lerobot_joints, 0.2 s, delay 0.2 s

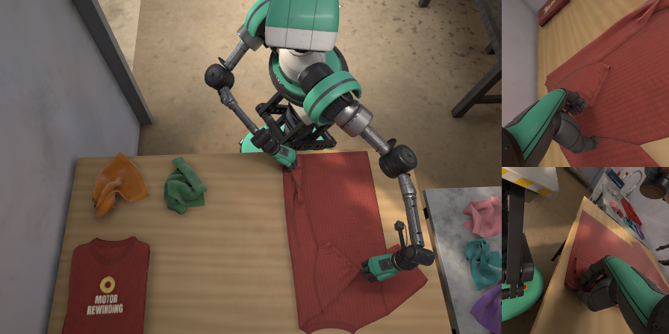R joints 64 -2 -86 95 83 -71 -48, 206 208 823, 1 1 -100, -75 66 0, 10, tips 15 35 124, 21 60 125, 4 61 125, -12 59 121, -28 61 109. L joints -42 55 76 71 84 -94 -69, 160 724 890, -24 8 -97, -92 31 25, 57, tips 15 -11 125, 21 -83 125, 3 -83 125, -12 -83 122, -28 -85 109. Torso joints 236. Base. Camera 637 665 2176, -20 -35 -92, -87 50 0
{"right_j1.pos": 64.0, "right_j2.pos": -2.3, "right_j3.pos": -86.3, "right_j4.pos": 95.1, "right_j5.pos": 82.8, "right_j6.pos": -70.6, "right_j7.pos": -47.8, "right_grip.pos": 11, "right_thumb_x.pos": 15.1, "right_thumb_y.pos": 35.4, "right_thumb_z.pos": 123.6, "right_index_x.pos": 20.9, "right_index_y.pos": 60.5, "right_index_z.pos": 125.2, "right_middle_x.pos": 4.4, "right_middle_y.pos": 61.3, "right_middle_z.pos": 125.1, "right_ring_x.pos": -12.2, "right_ring_y.pos": 58.5, "right_ring_z.pos": 121.4, "right_little_x.pos": -27.5, "right_little_y.pos": 61.2, "right_little_z.pos": 109.3, "left_j1.pos": -41.7, "left_j2.pos": 55.4, "left_j3.pos": 75.9, "left_j4.pos": 70.7, "left_j5.pos": 83.5, "left_j6.pos": -93.8, "left_j7.pos": -69.4, "left_grip.pos": 60, "left_thumb_x.pos": 14.9, "left_thumb_y.pos": -10.8, "left_thumb_z.pos": 124.5, "left_index_x.pos": 21.0, "left_index_y.pos": -83.2, "left_index_z.pos": 125.2, "left_middle_x.pos": 3.5, "left_middle_y.pos": -83.0, "left_middle_z.pos": 125.2, "left_ring_x.pos": -12.4, "left_ring_y.pos": -83.3, "left_ring_z.pos": 121.7, "left_little_x.pos": -27.8, "left_little_y.pos": -85.5, "left_little_z.pos": 109.4, "t1.pos": 236.0, "forward.pos": 0.0, "left.pos": 0.0, "turn_left.pos": 0.0}

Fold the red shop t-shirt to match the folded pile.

{"right_j1.pos": 64.2, "right_j2.pos": -2.1, "right_j3.pos": -86.2, "right_j4.pos": 95.4, "right_j5.pos": 82.9, "right_j6.pos": -70.8, "right_j7.pos": -47.6, "right_grip.pos": 28, "right_thumb_x.pos": 15.0, "right_thumb_y.pos": 26.8, "right_thumb_z.pos": 124.0, "right_index_x.pos": 20.8, "right_index_y.pos": 67.4, "right_index_z.pos": 125.4, "right_middle_x.pos": 4.2, "right_middle_y.pos": 67.8, "right_middle_z.pos": 125.3, "right_ring_x.pos": -12.2, "right_ring_y.pos": 68.3, "right_ring_z.pos": 121.5, "right_little_x.pos": -27.5, "right_little_y.pos": 69.9, "right_little_z.pos": 109.3, "left_j1.pos": -41.7, "left_j2.pos": 55.4, "left_j3.pos": 75.9, "left_j4.pos": 70.7, "left_j5.pos": 83.5, "left_j6.pos": -93.8, "left_j7.pos": -69.4, "left_grip.pos": 60, "left_thumb_x.pos": 14.6, "left_thumb_y.pos": -11.4, "left_thumb_z.pos": 124.5, "left_index_x.pos": 21.0, "left_index_y.pos": -83.2, "left_index_z.pos": 125.2, "left_middle_x.pos": 3.5, "left_middle_y.pos": -83.0, "left_middle_z.pos": 125.2, "left_ring_x.pos": -12.4, "left_ring_y.pos": -83.5, "left_ring_z.pos": 121.7, "left_little_x.pos": -27.7, "left_little_y.pos": -85.5, "left_little_z.pos": 109.4, "t1.pos": 236.0, "forward.pos": 0.0, "left.pos": 0.0, "turn_left.pos": 0.0}
